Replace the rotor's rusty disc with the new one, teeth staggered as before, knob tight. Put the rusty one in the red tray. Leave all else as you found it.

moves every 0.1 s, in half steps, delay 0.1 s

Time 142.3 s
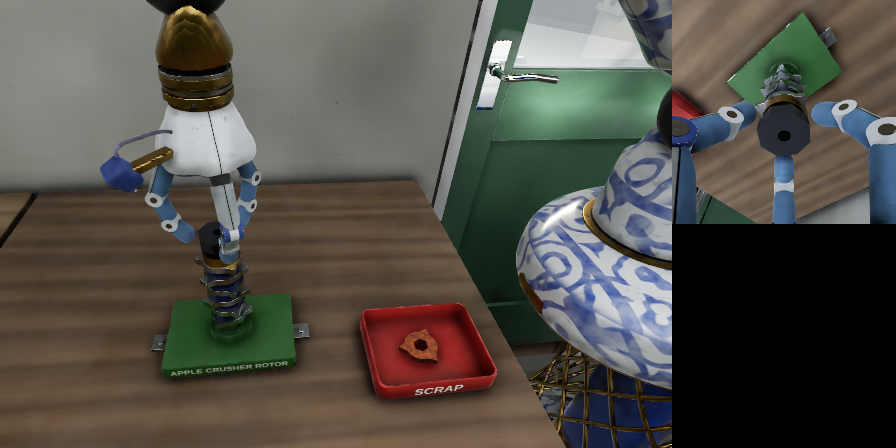C538 R469579341500600500434500575051t500467646i529517646m471517647e544491362

R500500500500384500500e494506530
R500500500500384500500
R501500502500386500500
R500500500500384500500
R500500500500384500500
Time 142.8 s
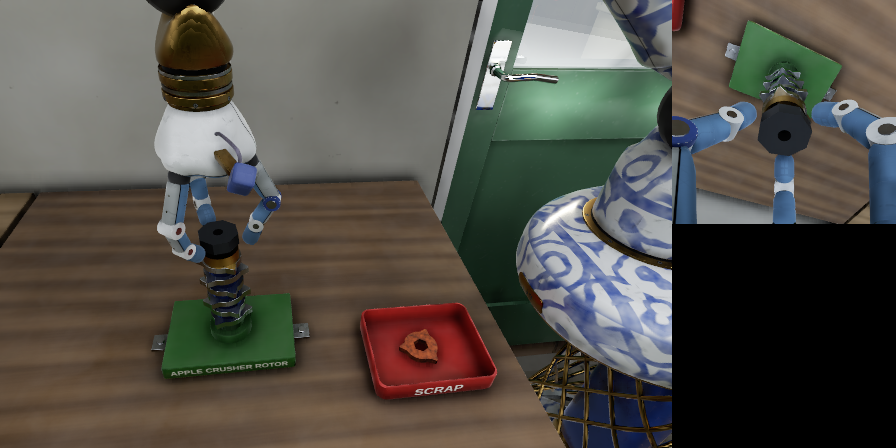C538 R469579341500600500404500473051t500467646i529517646m471517647e542492369

R500498500500386500500e493512528
R502498499500386500500
R500500500500384500500
R500500500501384502500
R500500500501384502500
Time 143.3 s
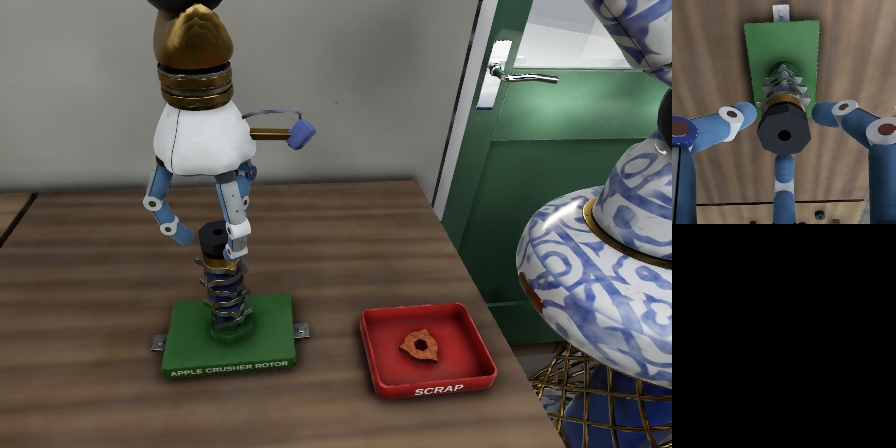C538 R469579341500600500481500402051t500467646i529517646m471517647e540496376

R502500499500384500500
R502500499500386500500e488522526
R500500500500384500500
R501500502500384500500
R500500500501384502500
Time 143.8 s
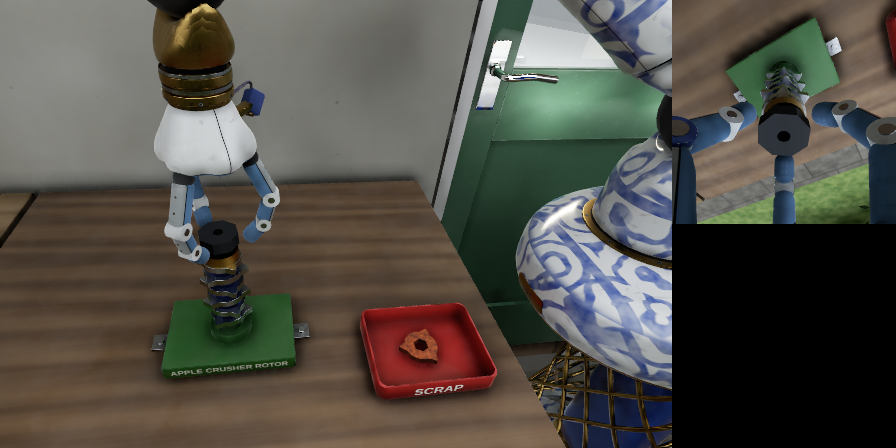C538 R470579341501600500580499440051t500467646i529517646m471517647e538501382

R500500500501394502500
R500500500500434500500
hold
hold
hold
